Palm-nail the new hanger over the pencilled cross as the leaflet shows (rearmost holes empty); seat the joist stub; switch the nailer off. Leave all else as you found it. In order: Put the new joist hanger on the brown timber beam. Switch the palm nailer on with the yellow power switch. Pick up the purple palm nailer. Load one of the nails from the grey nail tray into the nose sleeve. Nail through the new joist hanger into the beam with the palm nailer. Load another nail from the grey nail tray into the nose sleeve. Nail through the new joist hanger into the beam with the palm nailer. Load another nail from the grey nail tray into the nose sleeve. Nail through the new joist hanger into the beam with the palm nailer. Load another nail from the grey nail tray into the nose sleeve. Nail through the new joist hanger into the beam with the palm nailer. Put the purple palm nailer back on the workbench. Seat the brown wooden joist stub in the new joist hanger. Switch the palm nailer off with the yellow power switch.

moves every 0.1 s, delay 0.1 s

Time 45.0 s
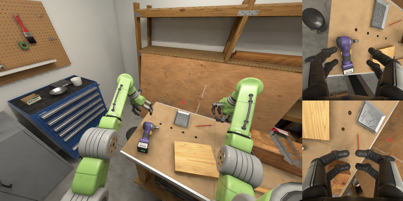C538 R602615358499597526496474596012t518486631i518514631m482514631r482487630e570592283 L490623374537593506590466474076t518546646i518454646m482453646r482546646e457581295

L498539500494500499500
L498542500493500499500
L498540499494499500500
L498533499495499500500
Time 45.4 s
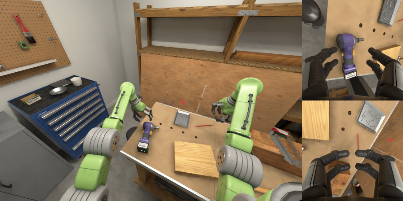C538 R602615358499597526496474596012t518486631i518514631m482514631r482487630e571592282 L490639374538593497590462477076t518546646i518454646m482453646r482546646e457586299

L499524499497500500500
L499512499499500500500
hold
hold
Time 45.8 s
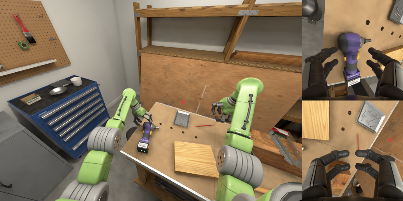C538 R602615358499597526496474596012t518486631i518514631m482514631r482487630e571592282 L489649374538592491590461480076t518546646i518454646m482453646r482546646e457589302

hold
L499499498
L499501491
L501505479
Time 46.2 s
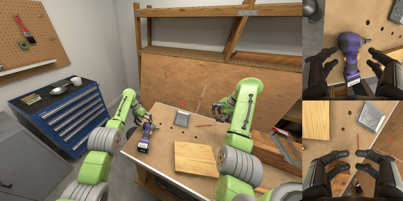C538 R602615358499597526496474596012t518486631i518514631m482514631r482487630e571592282 L489650374538592492590461480076t518546646i518454646m482453646r482546646e457589302

L503508469500500501500
L503508465
L503508465500499501500
L503509465500499501500
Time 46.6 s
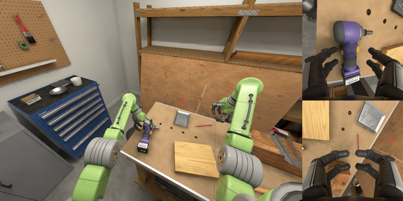C538 R602615358499597526496474596012t518486631i518514631m482514631r482487630e571592282 L490652363537593493591463480076t518546646i518454646m482453646r482546646e457594291

L502511473499500501500
L501514487
L501514497
L502511500
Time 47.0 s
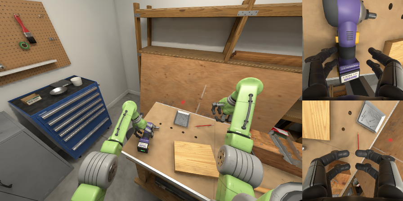C538 R602615359499597526496474596012t518486631i518514631m482514631r482487630e571592283 L492657354535593493591464481076t518546646i518454646m482453646r482546646e457598282

L502506501
L502501503
L501499504
L501499504
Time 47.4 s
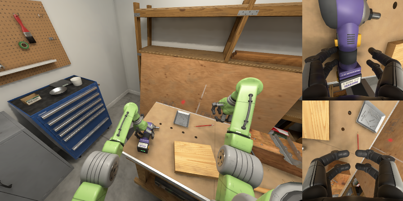C538 R602615359499597526496474596012t518486631i518514631m482514631r482487630e571592282 L493660354535593492591464481076t518546646i518454646m482453646r482546646e458599282

L500499504
L500499504
L500500503
hold
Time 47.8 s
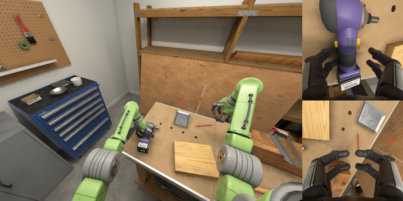C538 R602615359499597526496474596012t518486631i518514631m482514631r482487630e571592283 L493660356535593492591464481077t518546646i518454646m482453646r482546646e458598285

L497499498
L494497497
L494497497
L496499498
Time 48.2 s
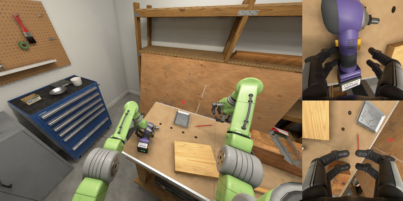C538 R602615358499597526496474596012t518486631i518514631m482514631r482487630e570592282 L492660356535593492591464481077t518546646i518454646m482453646r482546646e458598285

hold
hold
hold
hold
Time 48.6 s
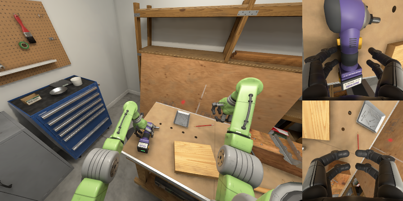C538 R602615359499597526496474596012t518486631i518514631m482514631r482487630e571592283 L492660356535593492591464481077t518546646i518454646m482453646r482546646e458598285

L499499498
L499501500
L500506505500499498500
L501509509500498497500
L501510510500499498500
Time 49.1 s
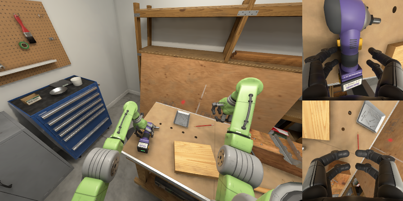C538 R602615359499597526496474596012t518486631i518514631m482514631r482487630e571592283 L492660357536593492591463481077t518546646i518454646m482453646r482546646e458599286

L500509508t500495500i500506500m500506500r500494500
L500506505t500489500i500511500m500512500r500488500
L500503503t500488500i500512500m500513500r500488500
Lt500497500i500512500m500512500r500488500
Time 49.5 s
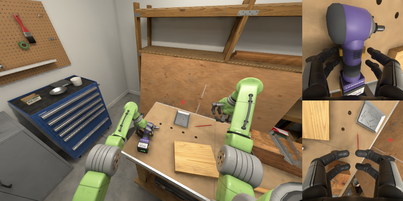C538 R602615358499597526496474596012t518486631i518514631m482514631r482487630e571592282 L493665361538592492590461482066t518541646i518459646m482459646r482541646e458599289

Lt500502500i500512500m500512500r500488500
Li500512500m500508500r500488500
Li500498500m500498500r500492500
Lt500486498i500514496m500514496r500485495
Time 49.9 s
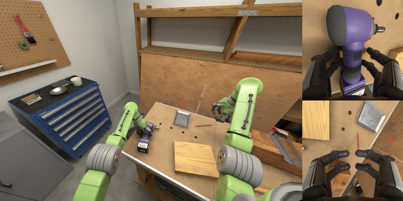C538 R602615359499597526496474596012t518486631i518514631m482514631r482487630e570592283 L493665362538592493590461482057t518541647i518469647m482469647r482530647e458600290

Lt500474495i500530489m500530490r500469488
Lt500467491i500542481m500542481r500459480
Lt500474492i500542480m500542480r500458479
hold
